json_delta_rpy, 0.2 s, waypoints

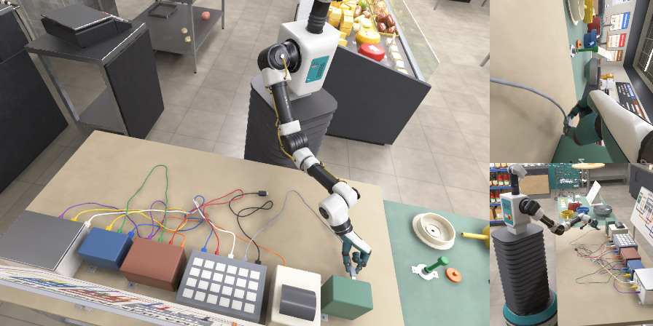R 721 -248 40, 57 -42 -71, 59 81 0, 2, tips 15 36 124, 16 63 126, 6 44 67, -10 41 59, -21 40 53. Base. Camera 797 -763 910, -55 36 -75, 47 88 7

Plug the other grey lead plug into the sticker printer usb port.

{"arm": {"position": {"x": 0.3, "y": 0.4, "z": 15.0}, "rotation": {"roll": 0.0, "pitch": 0.1, "yaw": 0.0}, "grip": 0.00, "thumb": {"thumb_x": 1.0, "thumb_y": 9.2, "thumb_z": -3.0}, "index": {"index_x": 0.3, "index_y": -10.5, "index_z": -3.2}, "middle": {"middle_x": 0.0, "middle_y": 0.0, "middle_z": -3.0}, "ring": {"ring_x": 0.0, "ring_y": 0.6, "ring_z": -2.1}, "little": {"little_x": 0.0, "little_y": 1.0, "little_z": -1.0}}, "base": {"forward": -0.1, "left": 0.0, "turn_left": 0.0}}
